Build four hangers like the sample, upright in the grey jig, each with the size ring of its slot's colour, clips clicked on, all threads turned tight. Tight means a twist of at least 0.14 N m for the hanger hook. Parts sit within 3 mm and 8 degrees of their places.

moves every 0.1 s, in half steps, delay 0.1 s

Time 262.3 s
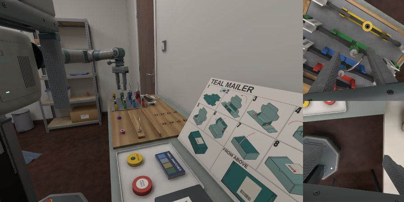C517 R459521297500600500506500400128e393430249 L442558520500600500413500549056e364494555

L498498500500366500500
L498498500500370500500
L498498500500392500500
L498498498500422500500
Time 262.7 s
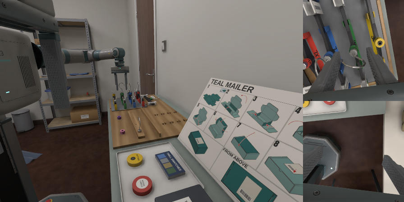C517 R459521297500600500506500400128e393430249 L442558520500600500403500475056e364494555

L498498498500456500500
hold
hold
L500498498500500500460
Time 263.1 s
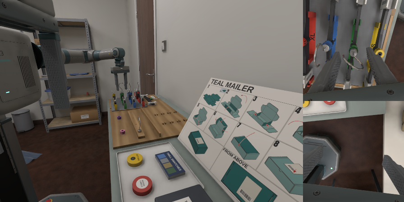C517 R459521297500600500506500400128e393430249 L442558520500600500418500443056e364494555

L500498498500500500460
L500498498500500500460
L498498498500500498490
L498498500500500500489
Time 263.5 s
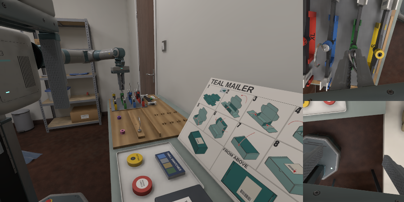C517 R459521297500600500506500400128e393430249 L442558520500600500418500442011e364494555

hold
L498498500500500500500
L498498498
hold
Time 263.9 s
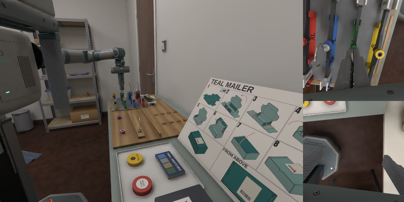C517 R459521297500600500506500400128e393430249 L442558520500600500418500442003e364494555

hold
L498498498500544500500
L498498498500586500500
L498498498500622500500
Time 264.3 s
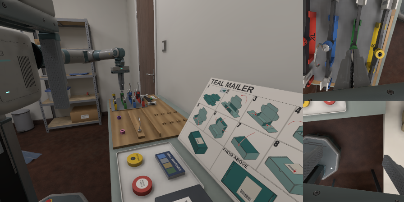C517 R459521297500600500506500400128e393430249 L442558520500600500416500446003e364494555

L498498498500630500500
L498498498500634500500
Re504502501 L498498498500634498500e502494500
L498498498500636498500
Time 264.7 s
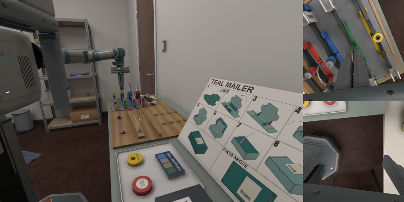C517 R459521297500600500506500400128e393430249 L442558520500600500401500515003e364495555

L498498498500634498500
L498498498502634500500
L498498500502634500500
L500498500500636500500
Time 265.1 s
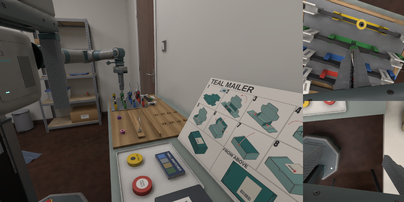C517 R459521297500600500506500400128e393431249 L442558520500600500440500580003e364494555

L500498500500636500500
L500498500500636500500
L498498498500634498500
L498498498500634498500
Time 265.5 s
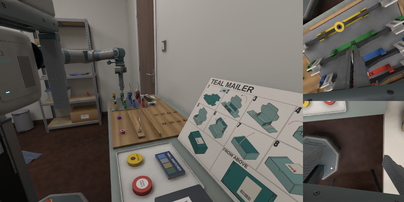C517 R459521297500600500506500400128e393431249 L442558521499600500513500599003e364494555

L498498498500634498500
L500498500500636500500
Re502500500 L500498500500636500500e504494499
L500498498500636500500
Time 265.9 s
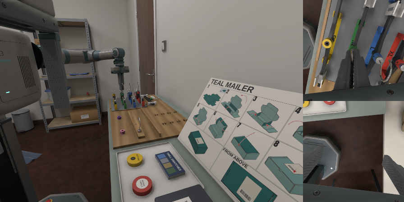C517 R459521297500600500506500400128e393431249 L442558521500600500579500561003e364495555

L498498498500634500500
L498498498500634500500
L498498498500634500500
L498498498500634500500
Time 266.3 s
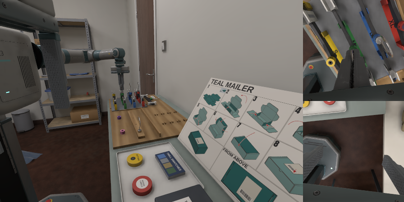C517 R459521297500600500506500400128e393431249 L442558521500600500599500488003e364494555

L498498498500636500500
L498498498500636500500
L498498498500636500500
L498498498500634500500
